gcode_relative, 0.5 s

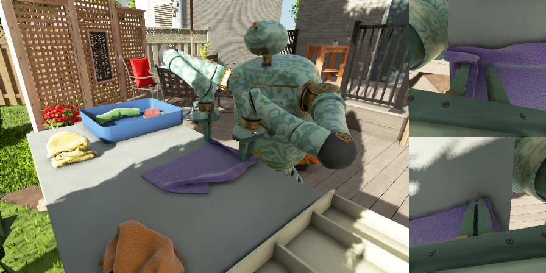R 388 -92 833, 1 10 -100, -100 -8 -2, 3. L 378 115 828, 0 -8 -100, 100 -8 1, 29. Base. Camera 975 620 1232, -58 -72 -39, -78 62 1

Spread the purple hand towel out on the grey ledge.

T1 G91 G1 X0.0 Y0.0 Z0.0 A0.0 B0.0 C0.0 S1.7
T2 G91 G1 X0.5 Y5.5 Z34.4 A0.0 B-0.3 C0.0 S33.6
